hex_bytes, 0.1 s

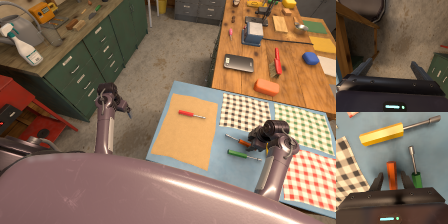R 433 713 226, 0 100 0, -48 0 -88, 50. L -271 683 399, 0 100 0, -96 0 27, 110. Base. Camera 1611, 0 86 52, 100 0 0

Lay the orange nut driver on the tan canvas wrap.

800800800800800800E9A800800800800800800000800800800
